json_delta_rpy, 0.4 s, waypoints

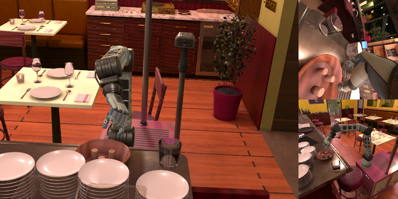R 883 -15 136, 41 -29 -87, 59 81 1, 36, tips 12 6 105, 12 73 105, 5 36 63, -9 34 55, -18 33 50. Camera 1967 168 727, -92 -6 -40, -8 100 5

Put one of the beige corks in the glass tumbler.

{"arm": {"position": {"x": 3.8, "y": -2.8, "z": -28.9}, "rotation": {"roll": 0.0, "pitch": 0.2, "yaw": 0.5}, "thumb": {"thumb_x": 0.1, "thumb_y": 0.1, "thumb_z": 0.0}, "index": {"index_x": 0.0, "index_y": 0.2, "index_z": 0.0}, "middle": {"middle_x": 0.0, "middle_y": 0.3, "middle_z": 0.4}, "ring": {"ring_x": 0.0, "ring_y": 0.0, "ring_z": 0.1}, "little": {"little_x": 0.2, "little_y": 0.0, "little_z": 0.1}}}
